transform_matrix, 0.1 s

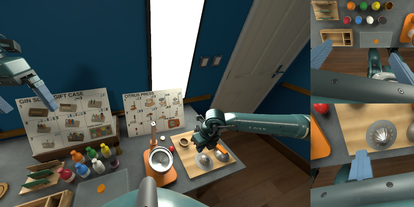R 369 -235 136, 1 0 -100, 29 -96 0, 0. L 349 320 443, 1 0 -100, 0 -100 0, 110. Base. Camera 116 -5 617, 80 -5 -60, -6 -100 0
right matrix: 0.958 0.286 0.008 0.369 0.286 -0.958 0.003 -0.235 0.008 -0.001 -1.000 0.136; gripper: 0.000
left matrix: 1.000 0.001 0.007 0.349 0.001 -1.000 -0.001 0.320 0.007 0.001 -1.000 0.443; gripper: 0.110
base: 0.000 0.000 0.000

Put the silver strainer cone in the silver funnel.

right matrix: 0.958 0.287 0.008 0.370 0.287 -0.958 0.003 -0.257 0.008 -0.001 -1.000 0.122; gripper: 0.040
